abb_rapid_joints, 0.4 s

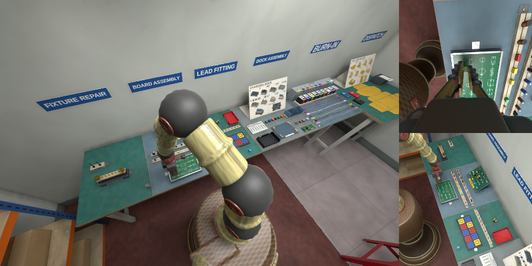R joints -22 13 37 110 -3 20 -62, 430 159 866, 1 -1 -100, 100 -6 1, 10. Torso joints 257. Base. Camera 44 162 1741, 55 -27 -79, -43 -90 0
MoveAbsJ [-22.2,12.5,37.1,110.5,-2.6,19.6,-62.0], vmax, fine, tool0;
g_MoveTo 10.3;
Set_torso [257.5];
Set_base [0.0,0.0,0.0];

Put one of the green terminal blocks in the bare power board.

MoveAbsJ [-24.4,12.6,38.1,111.2,-0.6,17.9,-61.7], vmax, fine, tool0;
g_MoveTo 7.4;
Set_base [-0.1,0.0,0.0];
